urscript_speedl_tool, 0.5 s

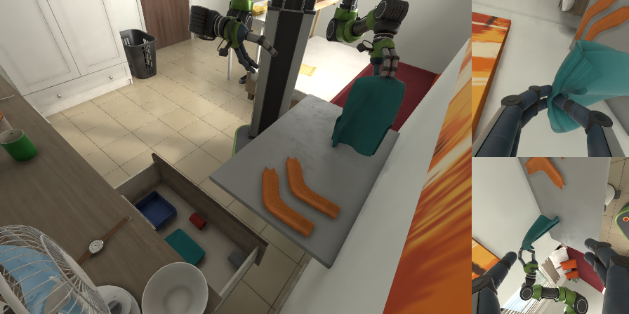R 109 329 746, 80 57 -18, -37 71 60, 105, tips 0 -61 146, 12 60 147, -12 60 147. L 502 331 694, -15 30 -94, 4 95 30, 1, tips 0 13 142, 12 -5 146, -12 -7 146. Base. Camera 1487, 5 73 68, 100 -7 0

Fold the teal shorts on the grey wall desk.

speedl(in_tool([0.000, 0.000, 0.000, 0.00, 0.00, 0.00]), a=5) # right
rq_move(42) # right
set_thumb([0.000, 0.000, 0.000]) # right
set_index([0.000, 0.000, 0.000]) # right
set_middle([0.000, 0.000, 0.000]) # right
speedl(in_tool([-0.005, -0.007, 0.001, -0.01, -0.07, -0.03]), a=5) # left
rq_move(254) # left
set_thumb([0.000, 0.000, 0.000]) # left
set_index([0.000, 0.000, 0.000]) # left
set_middle([0.000, 0.000, 0.000]) # left
set_base([0.000, 0.000, 0.000])
